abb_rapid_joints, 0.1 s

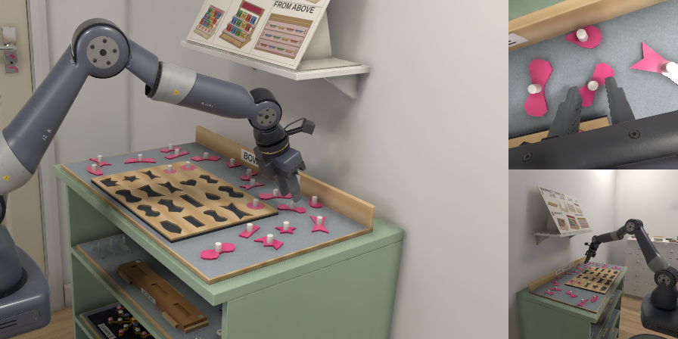R joints 19 45 61 11 50 -25, 676 -180 53, 42 0 -91, 1 -100 0, 30. Torso joints 346. Base. Camera -185 -1150 568, 58 74 -34, 80 -60 5
MoveAbsJ [19.2,45.1,61.1,10.5,50.4,-24.6], vmax, fine, tool0;
g_MoveTo 30.2;
Set_torso [345.7];
Set_base [0.0,0.0,0.0];

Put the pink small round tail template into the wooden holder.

MoveAbsJ [19.1,45.4,61.1,10.5,50.1,-24.5], vmax, fine, tool0;
Set_base [-0.1,-0.2,0.0];
